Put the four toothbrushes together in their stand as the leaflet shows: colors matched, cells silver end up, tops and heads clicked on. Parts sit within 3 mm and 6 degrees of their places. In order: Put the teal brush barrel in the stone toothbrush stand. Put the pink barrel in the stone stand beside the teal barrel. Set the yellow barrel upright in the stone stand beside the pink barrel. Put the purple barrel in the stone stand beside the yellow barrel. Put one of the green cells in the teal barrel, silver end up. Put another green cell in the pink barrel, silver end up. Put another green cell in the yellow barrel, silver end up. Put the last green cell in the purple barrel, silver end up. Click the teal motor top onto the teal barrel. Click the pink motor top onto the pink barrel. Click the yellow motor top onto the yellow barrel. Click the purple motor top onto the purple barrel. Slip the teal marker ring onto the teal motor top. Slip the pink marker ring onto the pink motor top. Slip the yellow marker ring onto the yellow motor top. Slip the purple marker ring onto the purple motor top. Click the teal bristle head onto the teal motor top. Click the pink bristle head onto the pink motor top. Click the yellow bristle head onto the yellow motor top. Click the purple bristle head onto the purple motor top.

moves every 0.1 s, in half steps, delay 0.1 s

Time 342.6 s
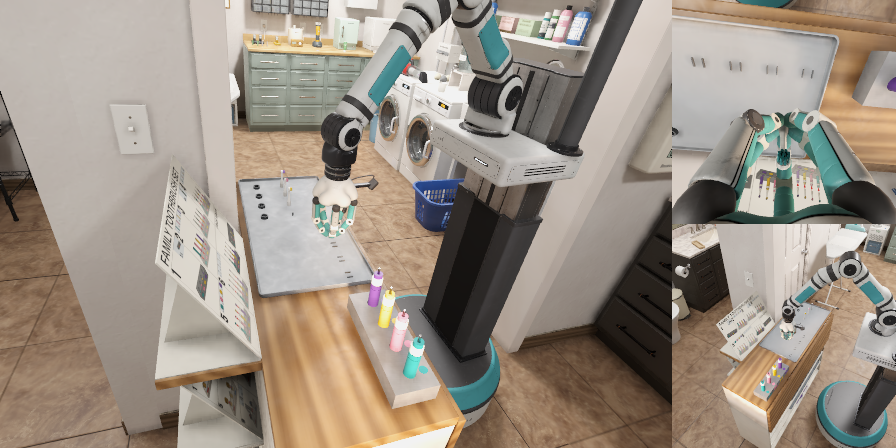C531 R508624445499600501448500415008t500488647i511496647m507510646r493510647l488496647e565488489

R544476405
R544476405
R544474405
R544474405
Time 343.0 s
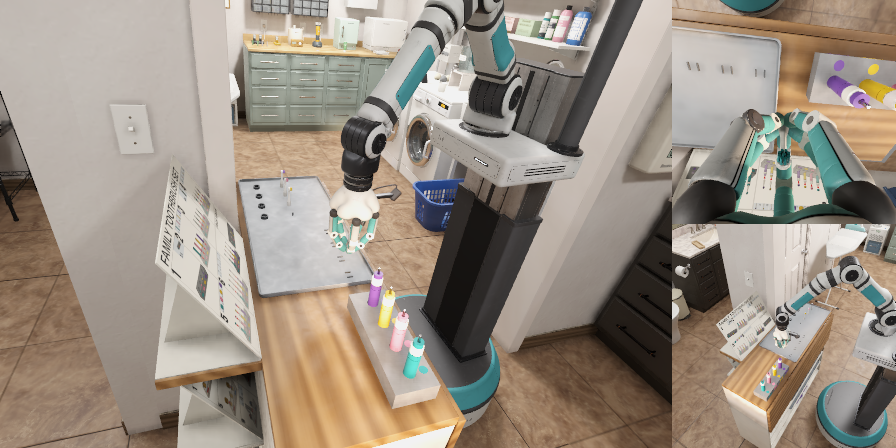C531 R518618424499600500448500414008t500488647i511496647m507510646r493510647l488496647e571489480

R544474405500502498500
R544474405
R544476405498500500500
R544474405
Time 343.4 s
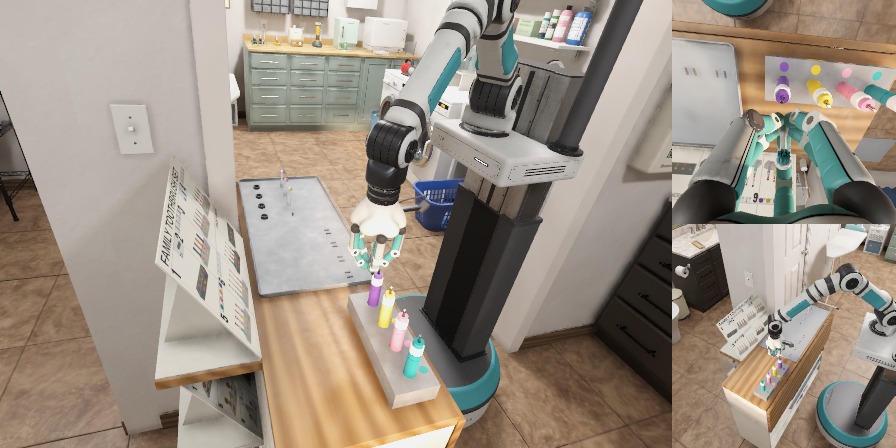C531 R528613402500600501447501415008t500488647i511496647m507510646r493510647l488496647e577493471

R545474407
R545476407
R544480405
R543488407
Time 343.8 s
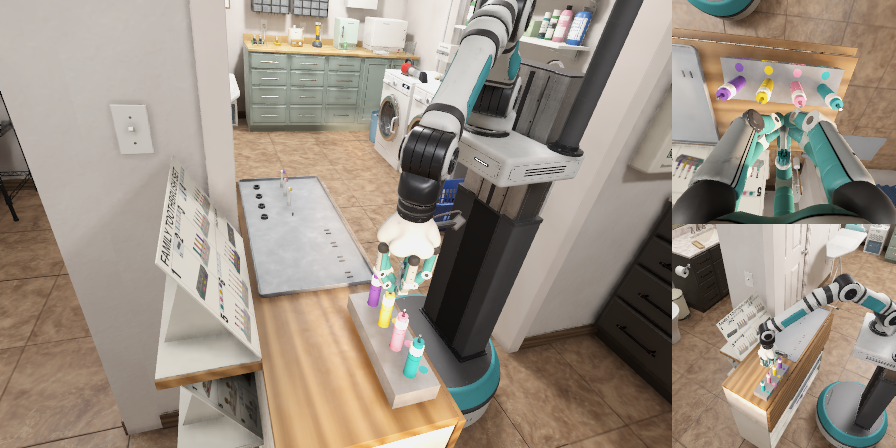C531 R540608378500600501448500415008t500488647i511496647m507510646r493510647l488496647e582504459

R534514428
R523536453i489505493m495489494
R513534479
R504518496
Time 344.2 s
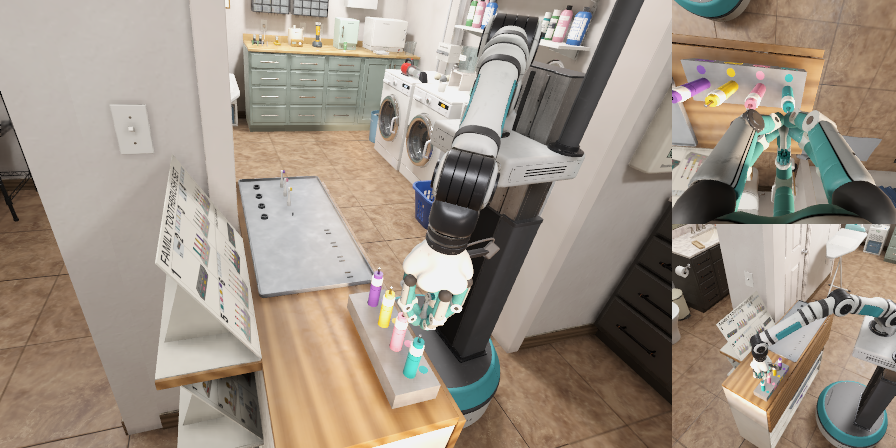C531 R546611364500600501448501415008t500488647i511496647m507510646r493510647l488496647e584514453

hold
R500498504
hold
hold
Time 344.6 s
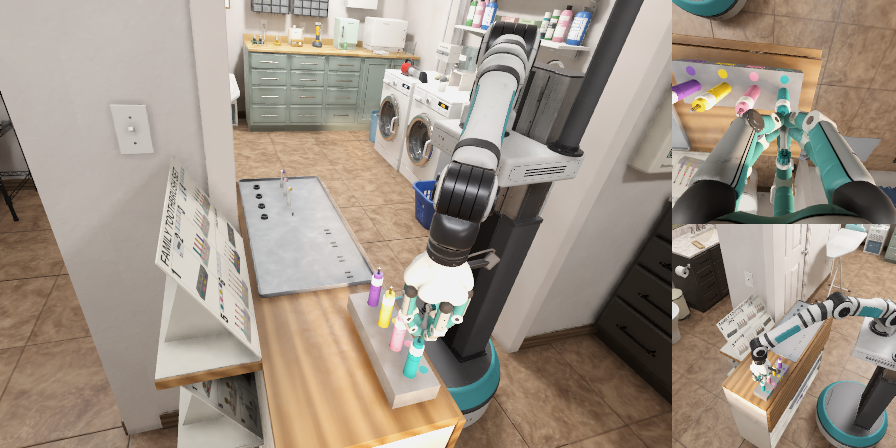C531 R546614363500600500448500415008t500488647i511496647m507509647r493510647l488496647e584516452

R502498504
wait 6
R500496506
hold
hold
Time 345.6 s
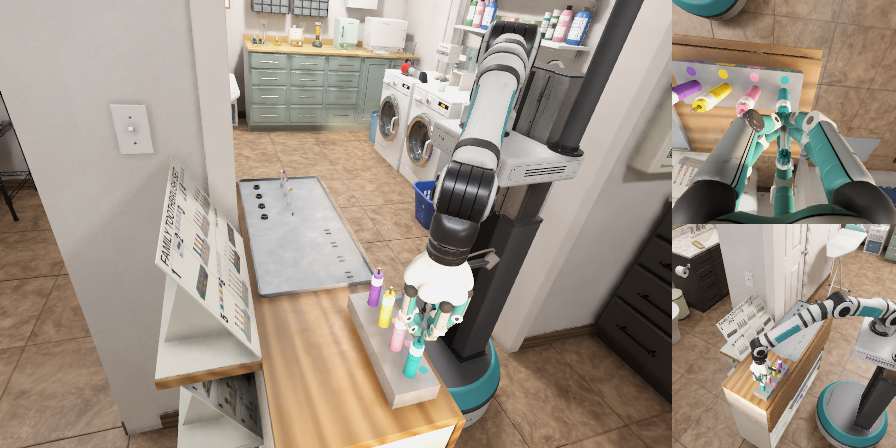C531 R546614363500600500448500415008t500488647i511496647m507509647r493510647l488496647e584516452

hold
R502500504
R500504504500498500500
R500506504i489504493m494490493
R500506504
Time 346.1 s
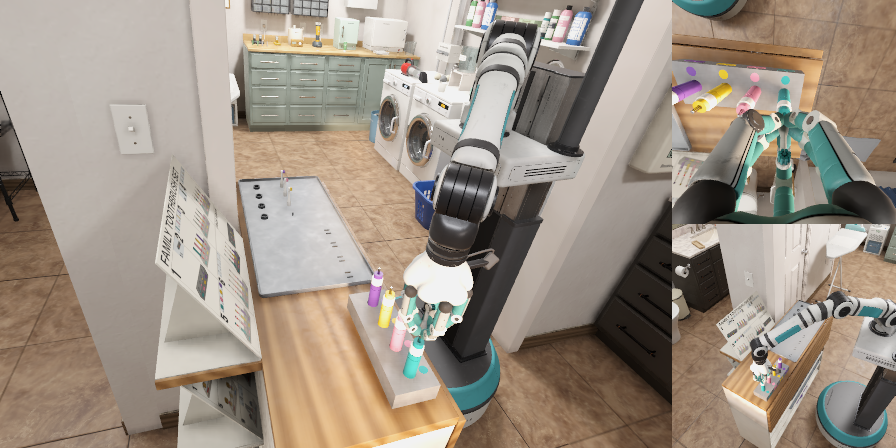C531 R546614364500600500448500414008t500488647i511496647m507509647r493510647l488496647e584516452

R502508504
R502508504
R502508504
R500510504
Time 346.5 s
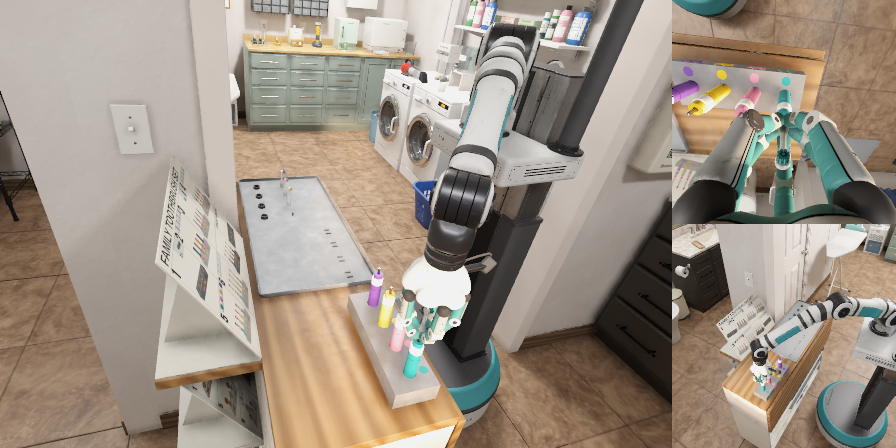C531 R546616364500600500448500414008t500488647i511496646m507509646r493510647l488496647e584517452

R500512504
R502514504
R502514504
R502518504
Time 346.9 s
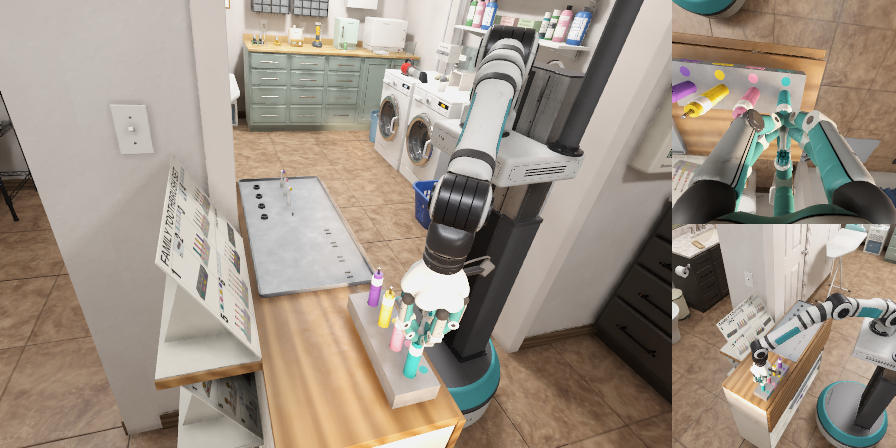C531 R546618364500600500448500414008t500488647i511496646m507509646r493510647l488496647e583518451

R502520504
R502522506
R502520506
R502524506
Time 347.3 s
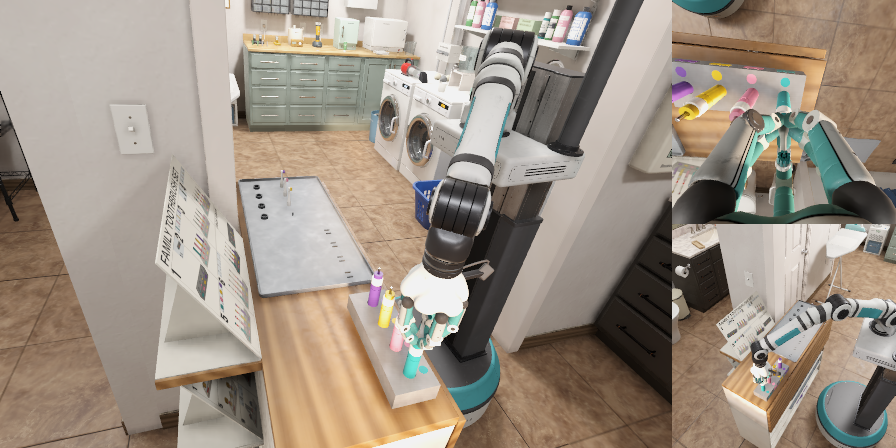C531 R546620363500600500448499414008t500488647i511496646m507509646r493510647l488496646e583519451

R502526506i488504493m493490493r508489492
R500498504500500500500
hold
hold
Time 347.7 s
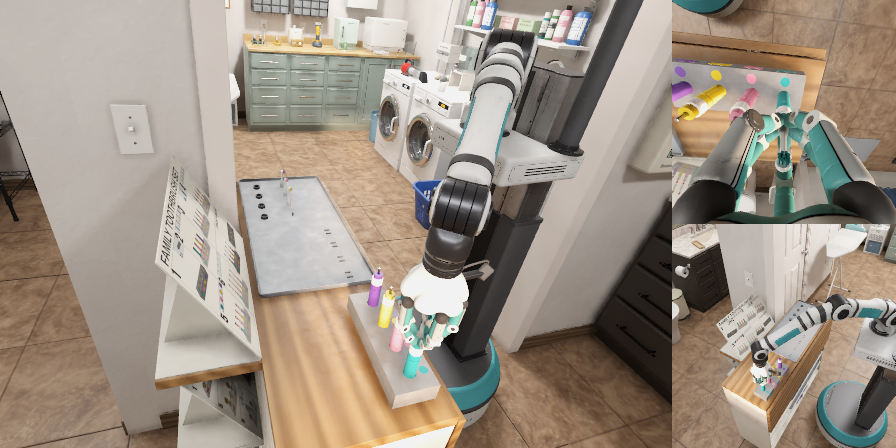C531 R546619363499600499448499414008t500488647i511496646m507509646r493510647l488496646e583519451

R502500506
hold
hold
hold
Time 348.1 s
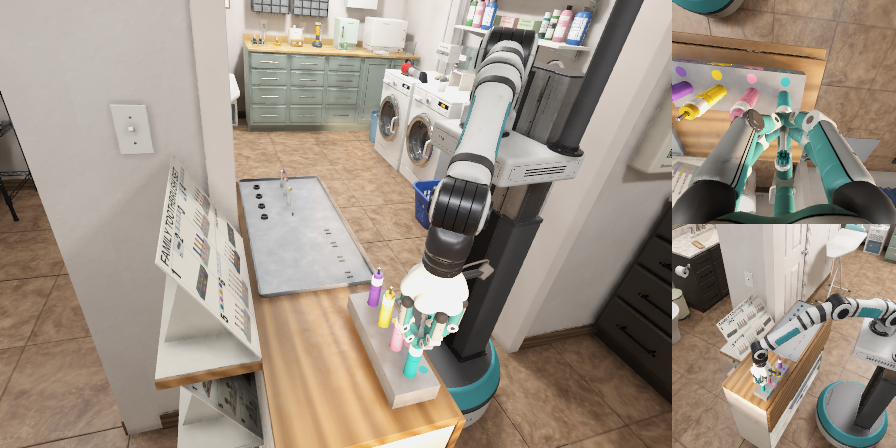C531 R546619363499600499448499414008t500488647i510496646m507509646r494510647l488496646e583518451

R502498504
hold
R500498502
hold
Rt500507496i491504495m495493495r505491495l510503495
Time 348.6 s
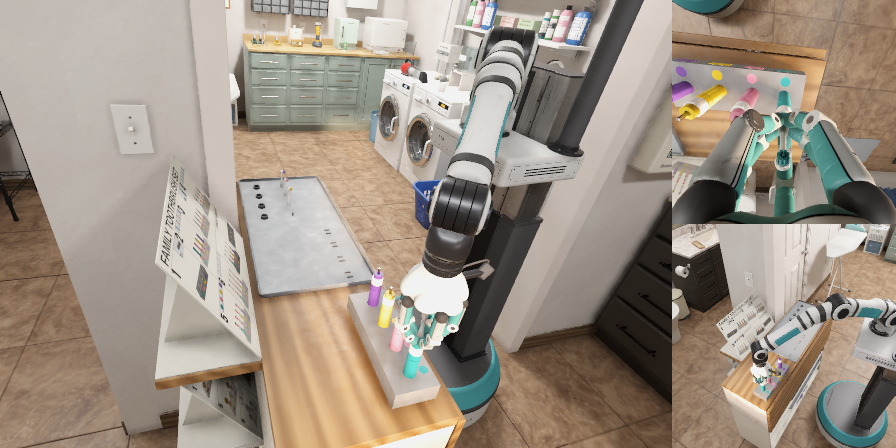C531 R546619363499600499448499414008t500488647i510496646m507509646r494510647l488496646e583518451

R502498504t500502498i497501498m498497498r502497498l503501498
Rt500499500i501500500m500501500r500501500l499500500
hold
Rt500499500i501500500m500501500r500501500l499500500
Rt500499500m501500500r499500500
Rt500497500i503499500m502502500r498502500l497499500
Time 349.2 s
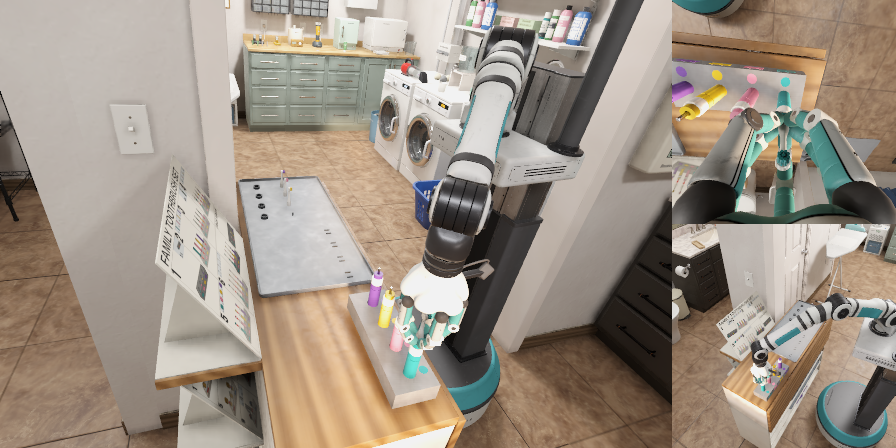C531 R546619363499600499448499414012t500486647i512496647m508511647r492512647l486496647e583518451

Rt500493499i507498499m505506499r496505499l494498499
Rt500491500i509497500m506508500r494507500l492497500
Rm504506500r495505500
Rt500497500r497503500
hold
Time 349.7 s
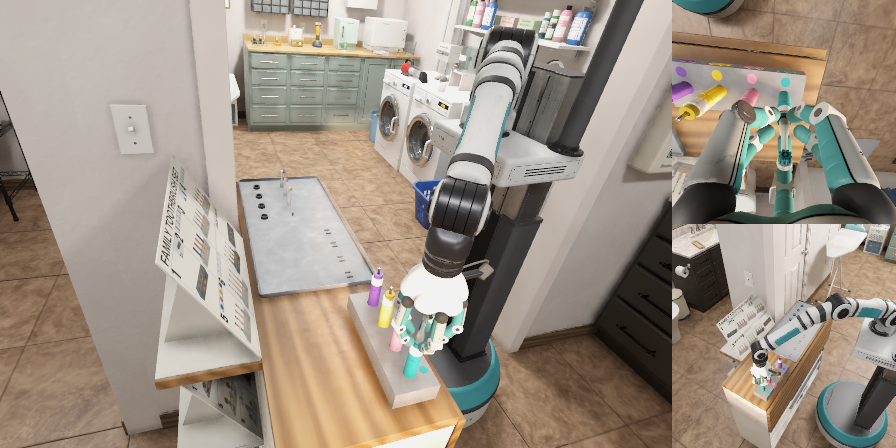C531 R546619363500600499448499414028t500478647i520493646m513517646r487518647l480493647e583518451

Ri501500500
R502492504
R502484504502500500500
R502456504
R502428506
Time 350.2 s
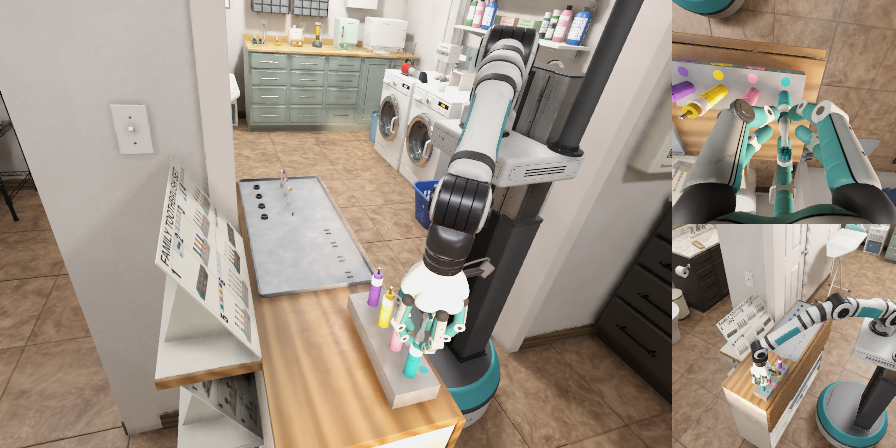C531 R546618363500600500448500414029t500477646i522493646m513518646r487519646l478493647e583517452

R499404512
R493394520
R485402543
R476420568
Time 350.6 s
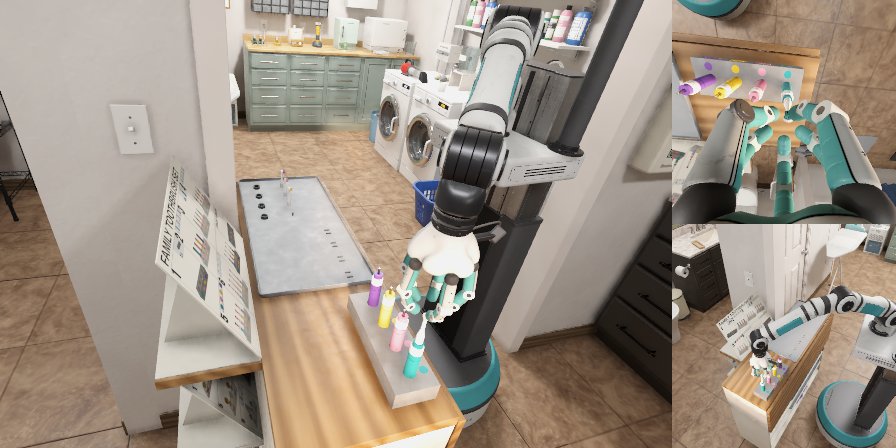C531 R545599365499600500448500414029t500477646i522493647m513518646r487519646l478493647e585508456

R467442586
R462462596500502498500
R460482603
R460494605
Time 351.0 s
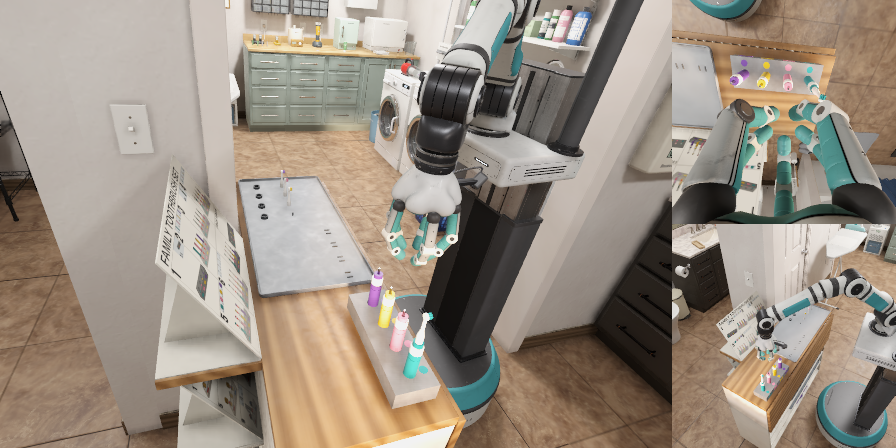C531 R537585385500600499448500415029t500477646i522493647m513518646r487519646l478493647e584488472

R460502603502502502500
R458506603
R458512605500502500500
R460518605
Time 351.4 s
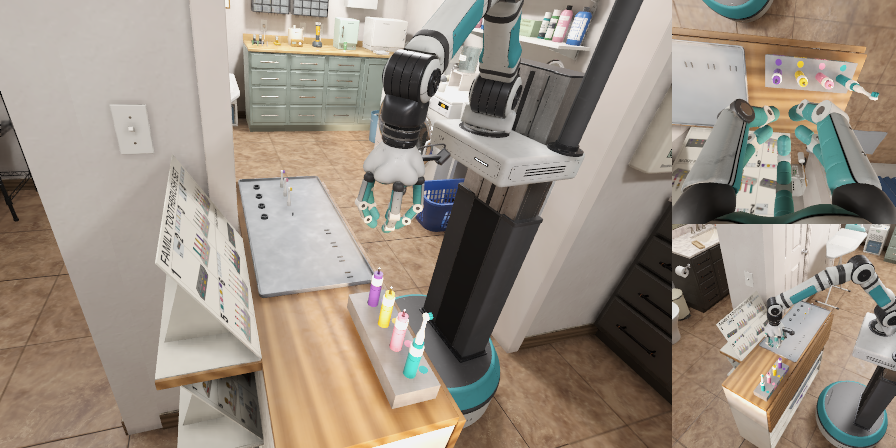C531 R528586405500600500447500415029t500477646i522493647m513518646r487519646l478493647e582482481

R460520603502502500500
R460522601
R462524600
R462526602500502500500
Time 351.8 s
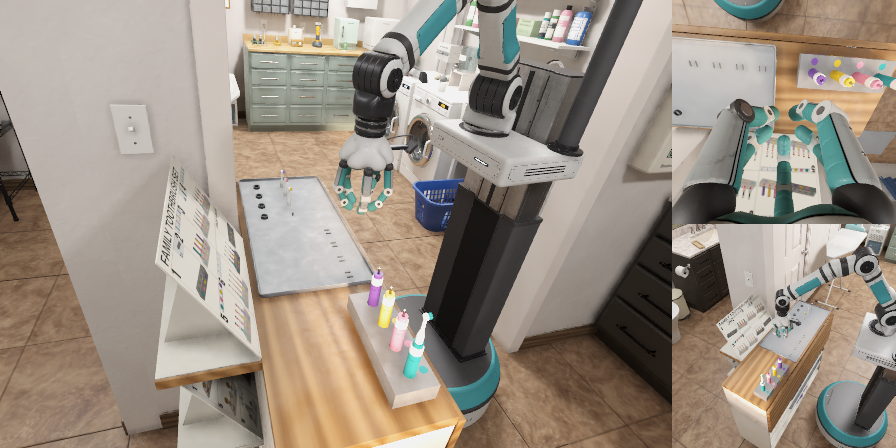C531 R518591427500600500446500416029t500477646i522493647m513518646r486519646l478493647e580478491

R460524603
R460524601
R460526601502502502500
R462526602
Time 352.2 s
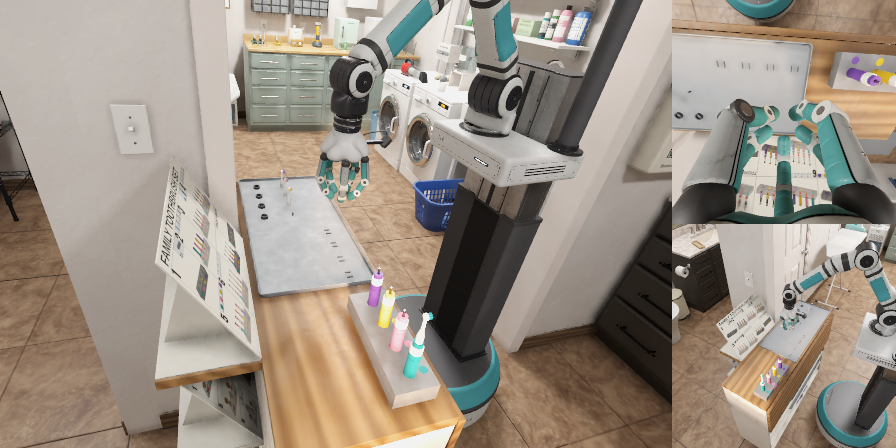C531 R508598451500600500445500417029t500477646i522493647m513518646r486519646l478493647e575476500

R462524600500502500500
R460526601500502500500
R460526601
R460526601502502500500
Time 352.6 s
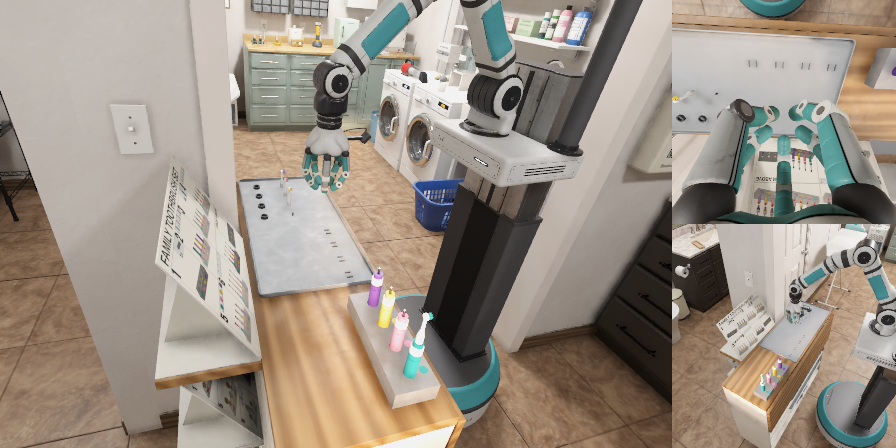C531 R498604473500600500444500417029t500477646i522493647m513518646r486519646l478493647e569477507

R462524602
R462526602500502502500
R460526601500502502500
R460526601
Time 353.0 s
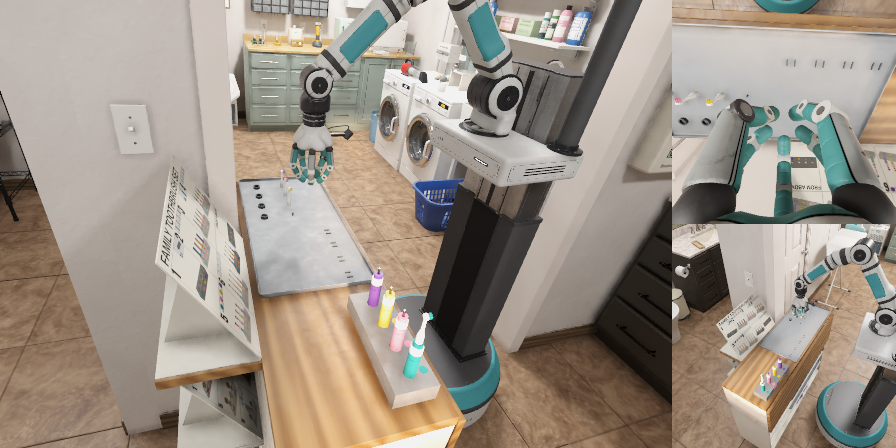C531 R489610495500600500443500418029t500477646i522493647m513518646r486519646l478493647e561481515

R460526601502502500500
R460526601
R462526600500502502500
R462524600500502502500
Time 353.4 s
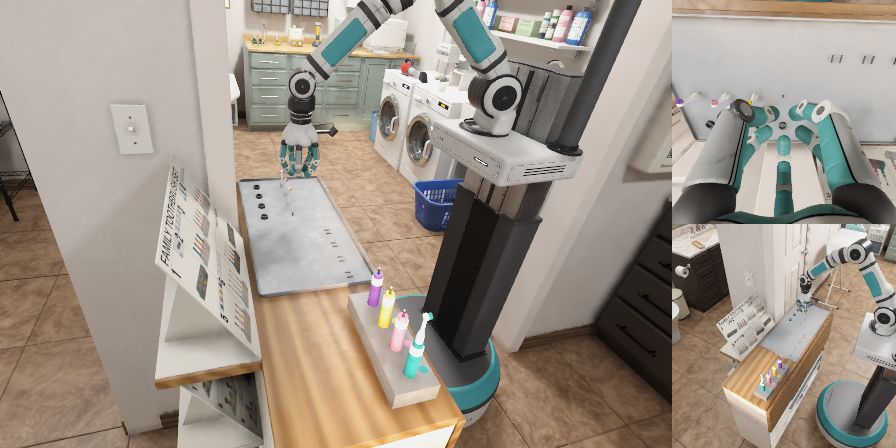C531 R480616514501600500442501419029t500477646i522493647m513518646r487519646l478493647e555485522

R462524598
R464528594
R471538578
R479546555502502502500
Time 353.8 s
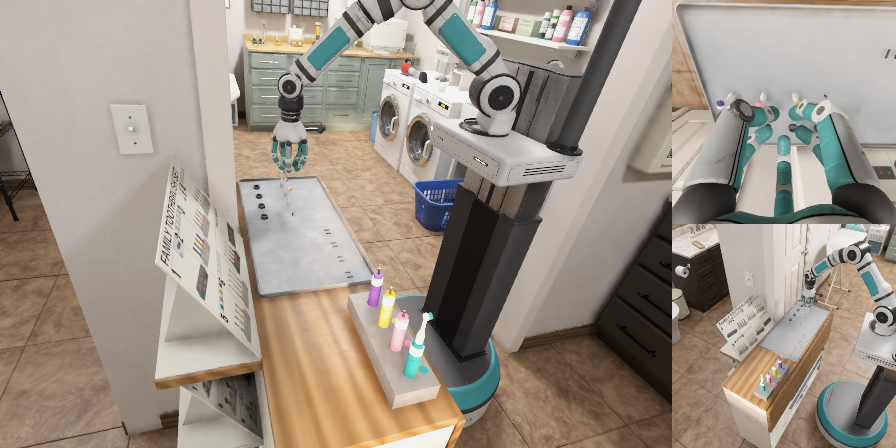C531 R470623538501600500441500419029t500477646i522493647m513518646r486519646l478493647e546495534

R490536529
R498518508
hold
R504500498500500500500
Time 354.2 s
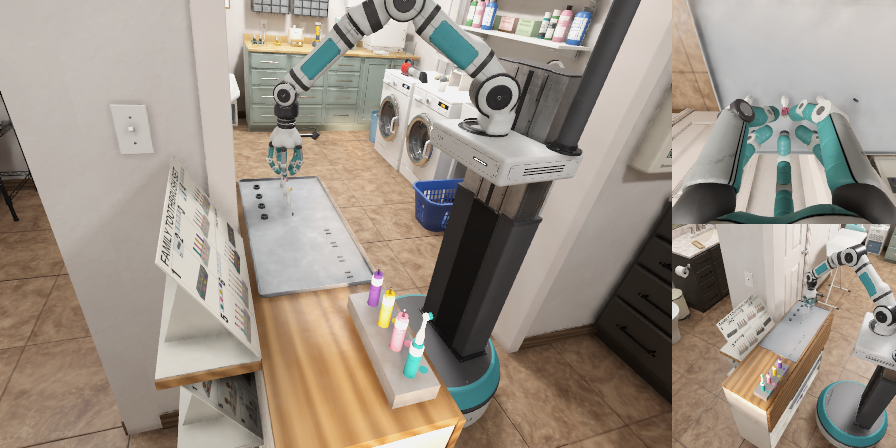C531 R467630544500600500441500420029t500477646i522493647m513518646r486519646l478493647e543499535

hold
hold
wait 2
R502498498
hold
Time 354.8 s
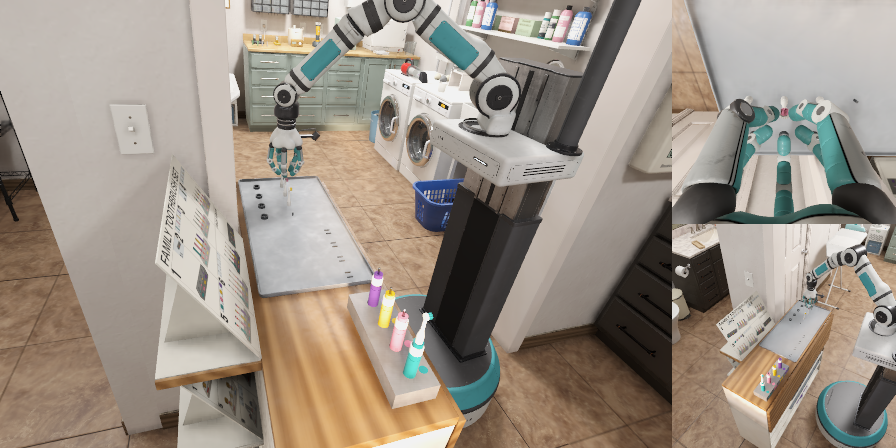C531 R467630543500600500441500420029t500477646i522493647m513518646r486519646l478493647e543499535

R502498498
hold
hold
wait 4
R502502500
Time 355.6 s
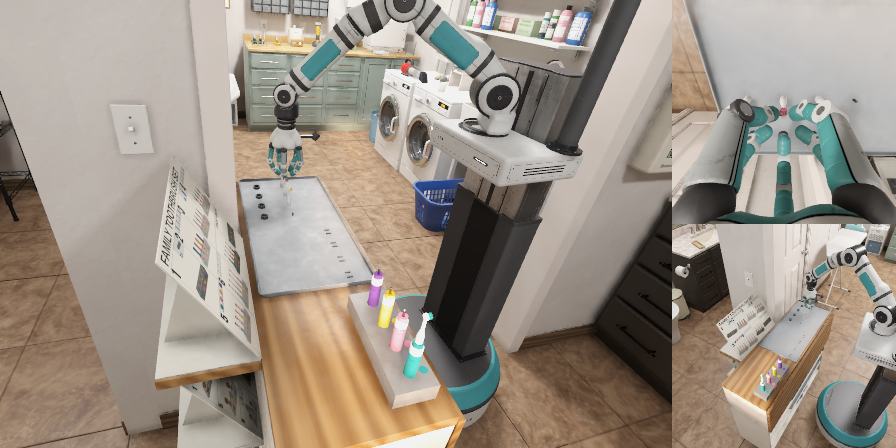C531 R467630543500600500441500420029t500477646i522493647m513518646r487519646l478493647e543499535

R502512500
R502538502
R502562502500498500500
R502572502
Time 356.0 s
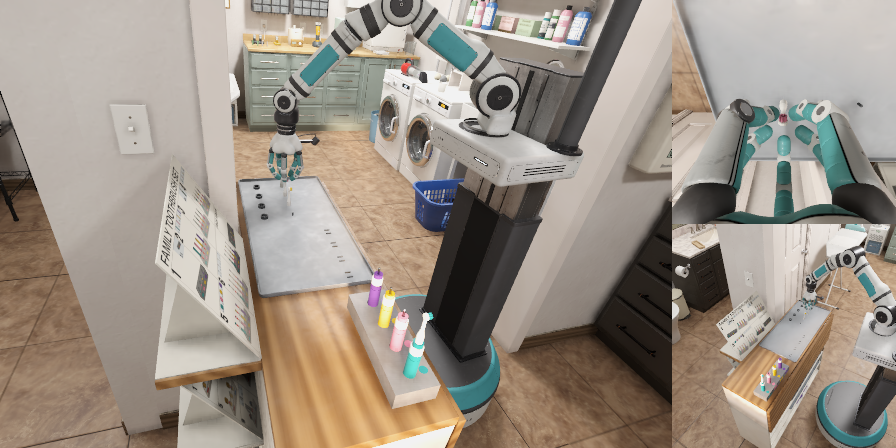C531 R467636543500600500441500419029t500477646i522493647m513518646r487519646l478493647e541502535

R502568500
R502546500500500502500
R502520500
hold
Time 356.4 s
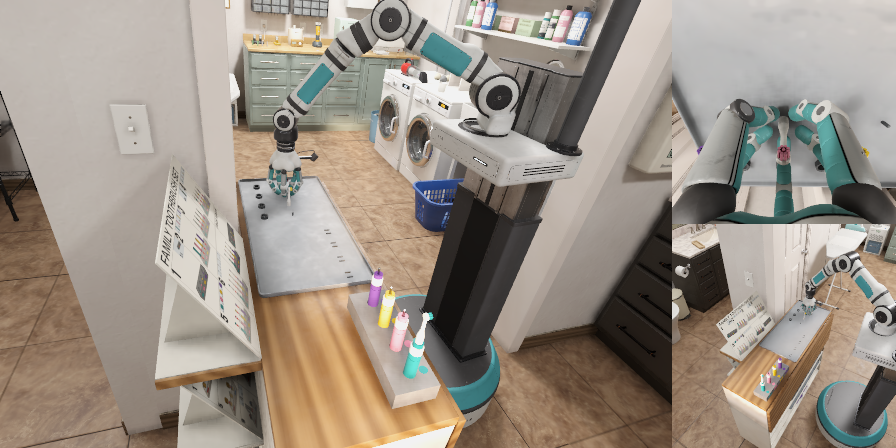C531 R467649543500600500441500419029t500477646i522493647m513518646r486519646l478493647e536511536

hold
R502498500
hold
Rt500501500i499501500m500499500r501499500l502501499
Rt500505500i496502500m498497500r503496500l505502499
Rl505502500
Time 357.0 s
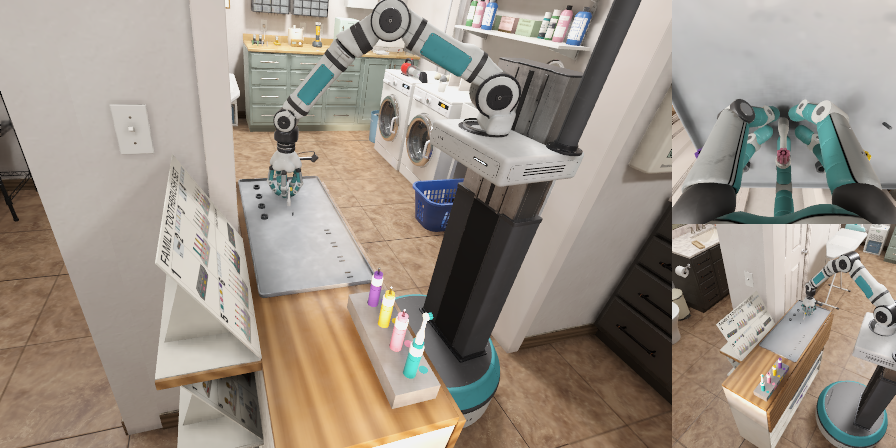C531 R467649543500600500441500419029t500478646i522493647m513518646r487518647l479493647e536511536

Rt500505500i495501500m497497500r503496500l504501500
Rt500505500i495501500m497497500r503496500l504501500
Rt500505500i495501500m497496500r503496500l505502500
Rt500505500i495502500r503496500
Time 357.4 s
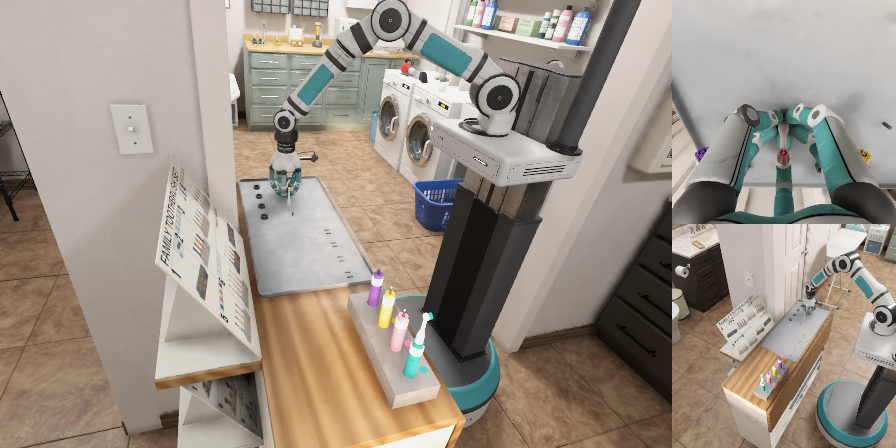C531 R467649543500600500441500419017t500484647i516495647m510515646r490514647l484495647e536511536

Rt500505500i495502500m498496500r503496500l505502500
Rt500505500i495502500m497496500r503495500l505502500
Rt500500499i494502499m497496500r500499499
Rt500503498i497501498m499499499r502497498l503501498
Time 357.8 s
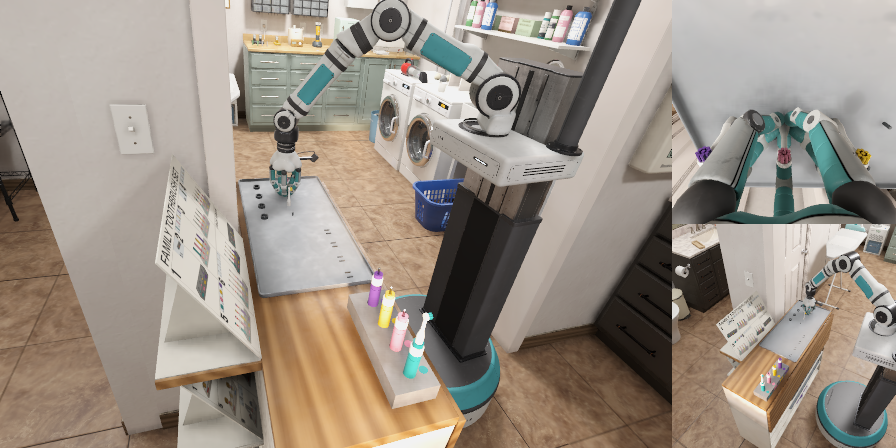C531 R467649543500600500441500419011t500488648i512496648m508511647r492511648l487496648e536511536

Rt500506496i493502495m497495496r505493495l507502495
Rt500510495i489503492m494492493r508489492l512503492
Rt500510495i487504492m493490493r509487492l514504492
hold
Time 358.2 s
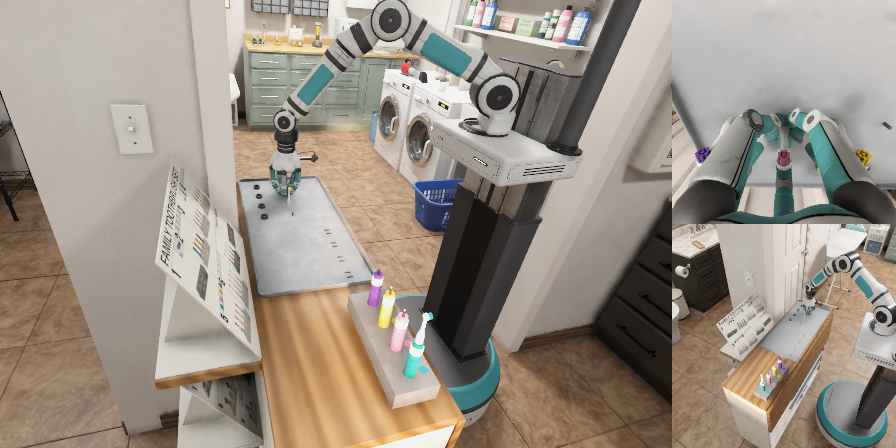C531 R467649543500600500441500419008t500489646i511496646m507510646r492511647l488497647e536511536

R502492500
R502482500
R504456498
R506430492
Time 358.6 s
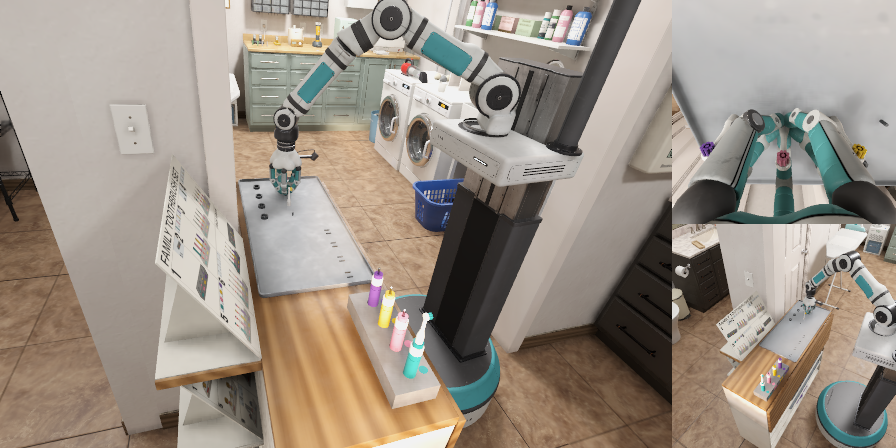C531 R467647543500600500441500419008t500489647i511496646m507510646r493511647l488497647e537510536

R514418471
R525418448
R532430426
R537448414
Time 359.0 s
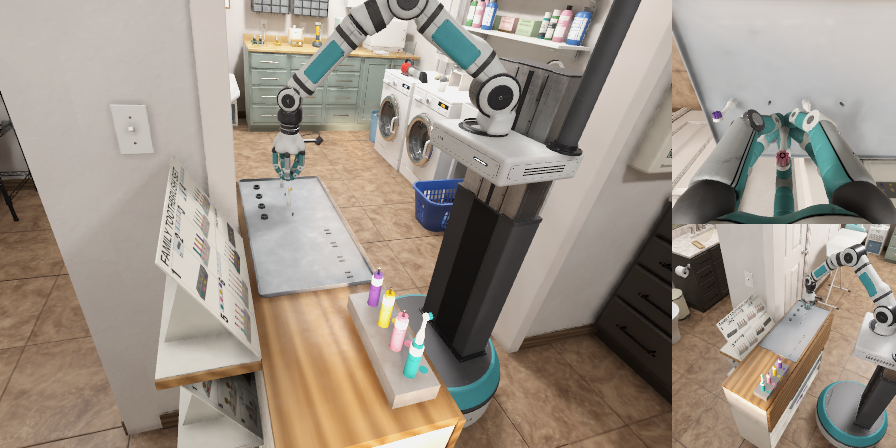C531 R471630535499600500441500419008t500489647i511496646m507510646r493511647l489497647e544498532

R541462407i489505493r508487491
R542470405
R544478403
R544484403
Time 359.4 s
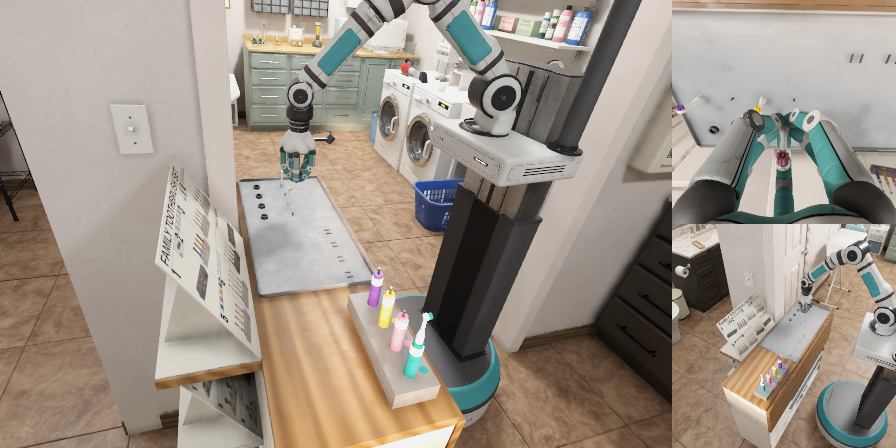C531 R480622514499600501441500419008t500489647i511496646m507510646r493510647l489497647e552488523

R544488403
R544488403
R544488403
R542488403498502500500
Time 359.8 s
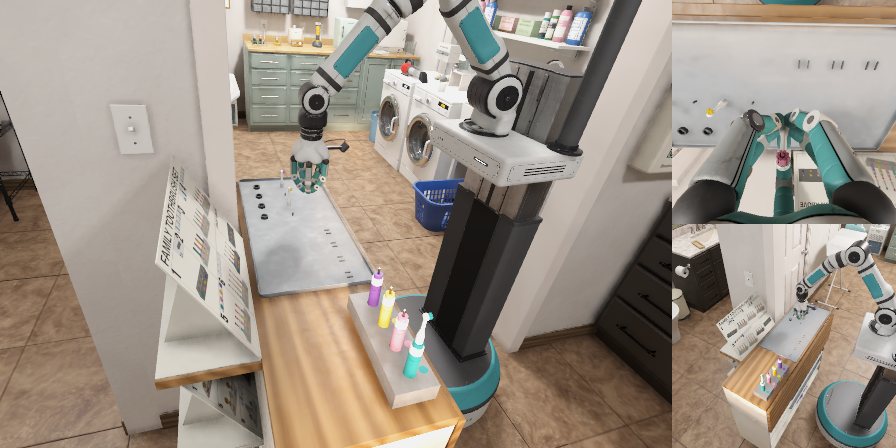C531 R490619493500600501441500419008t500489647i511496646m507510646r493510647l489497647e558484513

R544488403
R542488403
R542488403
R542488403
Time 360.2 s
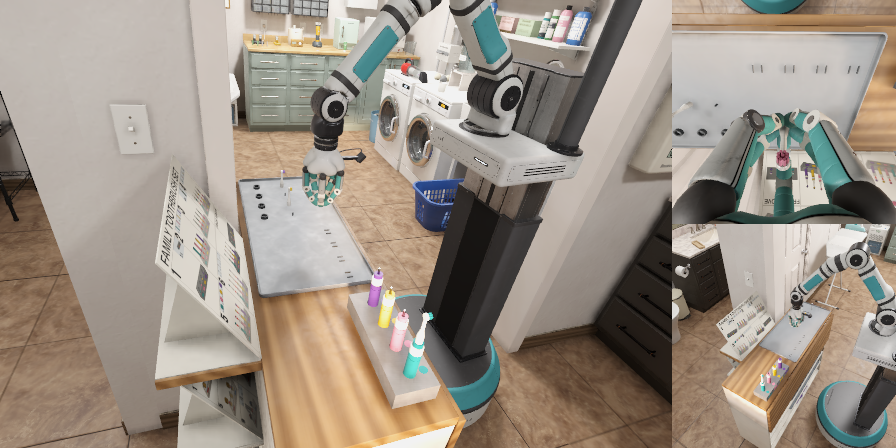C531 R500617471499600501441500420008t500489647i511496646m507510646r493510647l489497647e564482503

R544488403
R544488403
R542488403
R542488405
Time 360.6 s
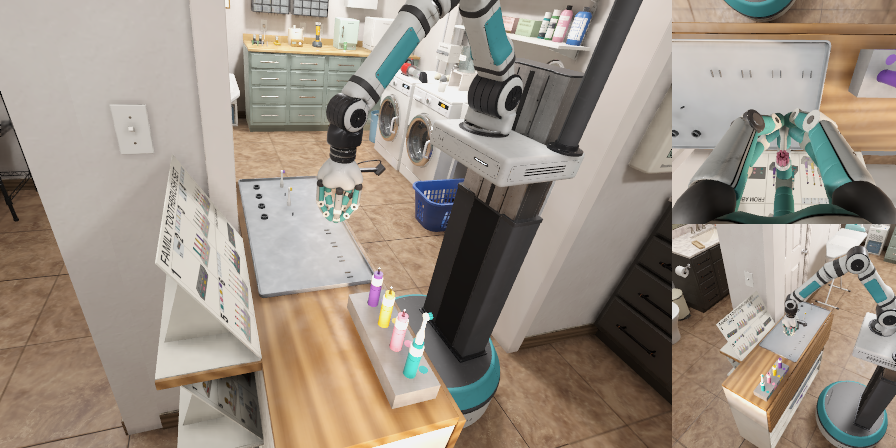C531 R510615448499600501441500420008t500489647i511496646m507510646r493510647l489497647e569482494

R544488405
R542488403
R542488403i490505494l513503492
R542488403
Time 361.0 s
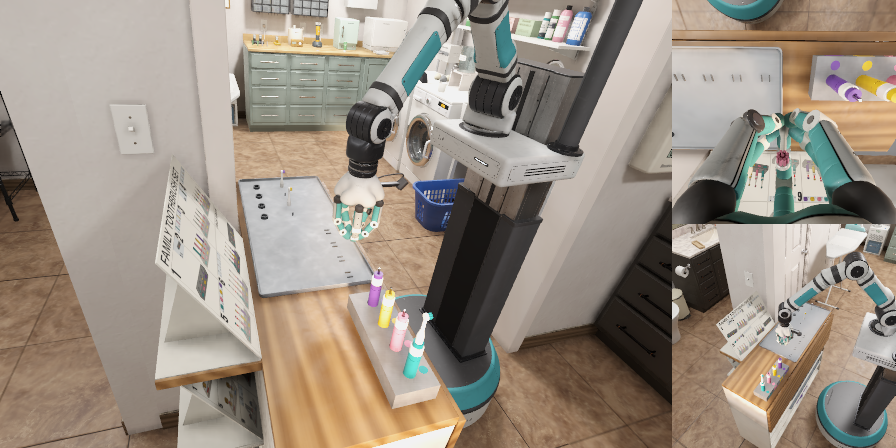C531 R520613427499600501441500420008t500489647i511496646m507510646r493510647l489497647e574484485

R544488405
R544486405
R542486405
R542488403
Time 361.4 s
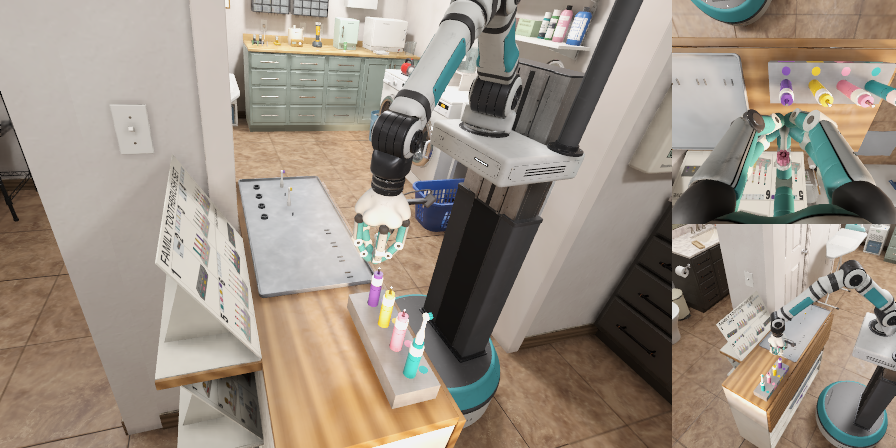C531 R530610405500600501441500420008t500489647i511496646m508510646r493510647l489496647e578489475

R542490403
R543492407
R536508426498502500500
R525524446
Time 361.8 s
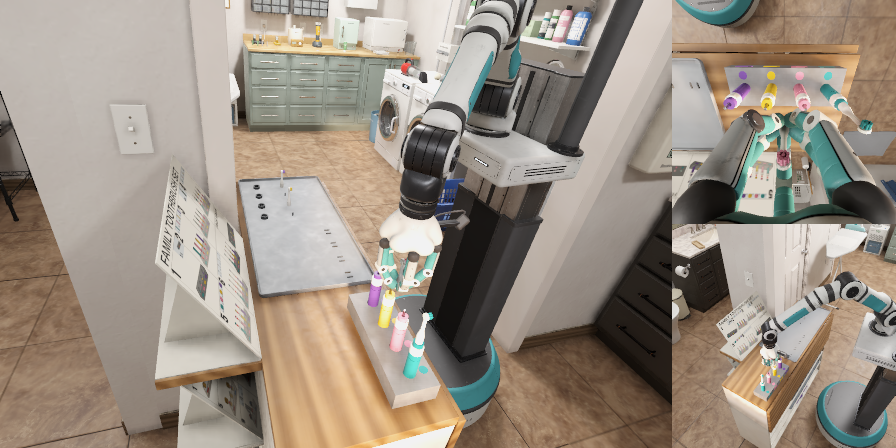C531 R539609384500600501440500420008t500489647i511496646m508510646r493510647l489496647e582497465

R512524473
R506514496
hold
R500498504
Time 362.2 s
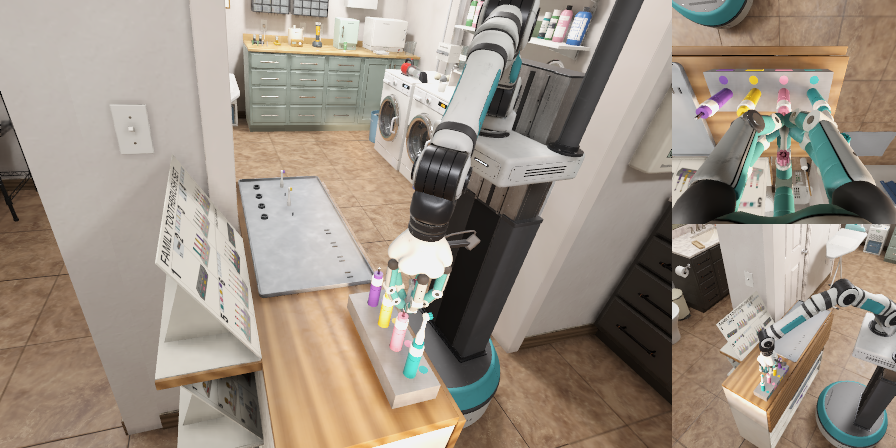C531 R542614378500600500440500420008t500489647i511496646m508510646r493510647l489496647e582503460

hold
hold
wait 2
R500496506
hold
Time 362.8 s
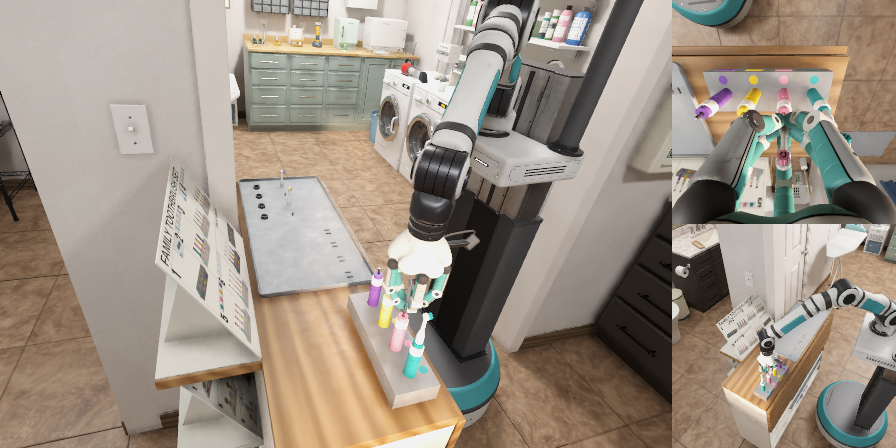C531 R542614378500600500440500420008t500489647i511496646m508510646r493510647l489496647e582503460

hold
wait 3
Ri490504494m493492494r509487491l513505492
hold
hold
